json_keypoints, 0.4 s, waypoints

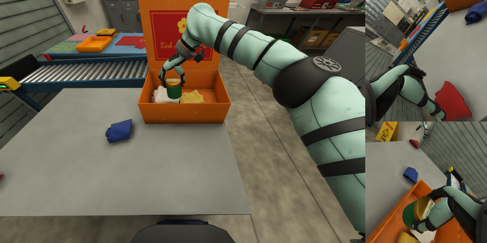R 629 37 199, -1 -8 -100, 9 99 -9, 56, tips 13 7 105, 18 74 106, 3 75 105. L 296 677 138, 0 0 -100, -100 -4 0, 81, tips 13 11 103, 18 -89 104, 3 -90 105. Base. Head 0 36. Camera 212 3 473, 64 0 -77, 0 -100 0
{"right": {"points": [629.7, 47.0, 318.1, 625.6, -0.7, 201.8, 632.1, 74.3, 195.4], "thumb": [13.0, 6.7, 104.5], "index": [17.7, 74.4, 105.5], "middle": [3.4, 75.4, 105.3]}, "left": {"points": [295.6, 676.5, 257.7, 245.5, 674.5, 137.6, 346.0, 678.6, 137.7], "thumb": [12.8, 10.6, 103.2], "index": [17.8, -89.0, 104.1], "middle": [3.2, -90.0, 105.3]}, "base": [0.0, 0.0, 0.000], "head": [0.001, 0.621]}

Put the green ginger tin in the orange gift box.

{"right": {"points": [633.9, 45.1, 273.0, 632.3, 4.6, 156.1, 635.5, 64.7, 150.8], "thumb": [13.9, 26.2, 102.2], "index": [16.7, 61.9, 105.0], "middle": [3.4, 67.4, 104.4]}, "left": {"points": [295.8, 676.7, 257.6, 245.7, 674.6, 137.6, 346.2, 678.7, 137.7], "thumb": [12.9, 10.3, 103.4], "index": [17.7, -89.3, 104.9], "middle": [3.3, -89.7, 105.2]}, "base": [0.0, -0.2, 0.000]}
